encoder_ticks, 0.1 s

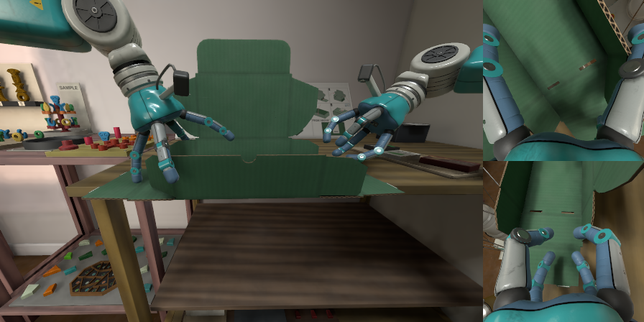R joints 62 64 -52 90 -52 70 -110, 488 -199 56, -8 76 -65, 74 -39 -55, 40, tips 0 -27 123, 27 0 123, 0 27 123, -27 0 123. L joints 84 55 -72 109 -83 65 -100, 450 99 38, 7 -38 -92, -99 -16 -1, 126, tips 0 90 111, 90 0 112, 0 -92 111, -91 0 111. Torso joints 388. Base. Head 0 17. Camera 170 0 125, 96 0 -30, 0 -100 0
2753,2777,1455,3074,1453,2842,797,40,0,-27,123,27,0,123,0,27,123,-27,0,123,3006,2674,1227,3289,1104,2790,909,126,0,90,111,90,0,112,0,-92,111,-91,0,111,388,0,0,2048,2047,2243

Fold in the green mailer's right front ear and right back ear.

2803,2781,1418,3101,1401,2900,830,46,0,-31,123,31,0,123,0,31,123,-30,0,123,2997,2677,1228,3291,1100,2778,902,126,0,90,111,90,0,112,0,-91,111,-90,0,112,388,0,0,2048,2047,2244
